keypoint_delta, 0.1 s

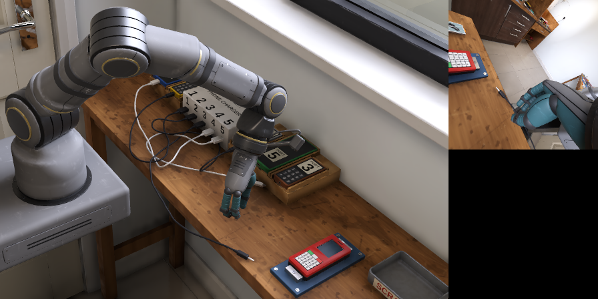R 68 814 902, 4 100 8, -52 9 -85, 15, tips 13 25 105, 18 53 105, 3 53 105. Base. Camera 1689, 3 60 80, 100 -5 0

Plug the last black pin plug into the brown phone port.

R501524471494503487486498482t500500500i500501500m500500500 B500500500
